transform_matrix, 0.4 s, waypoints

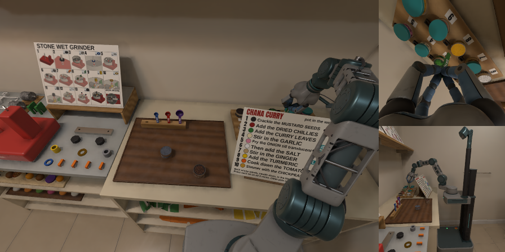R 676 -255 1029, 38 3 -92, -8 100 0, 13, tips 0 -16 157, 10 0 157, 0 17 157, -14 0 157. Base. Head 5 48. Camera 19 170 1567, 67 6 -74, 9 -100 0
matrix: -0.922 -0.076 0.380 0.676 -0.070 0.997 0.031 -0.255 -0.382 0.002 -0.924 1.029; gripper: 0.013; thumb: 0.000 -0.016 0.157; index: 0.010 0.000 0.157; middle: 0.000 0.017 0.157; ring: -0.014 0.000 0.157
base: 0.000 0.000 0.000
head: 0.089 0.837

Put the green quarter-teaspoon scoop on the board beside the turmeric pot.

matrix: -0.922 -0.075 0.381 0.673 -0.069 0.997 0.030 -0.285 -0.382 0.002 -0.924 1.025; gripper: 0.000; thumb: 0.001 -0.007 0.153; index: -0.003 0.000 0.149; middle: 0.004 0.000 0.147; ring: 0.004 0.000 0.147
head: 0.087 0.836
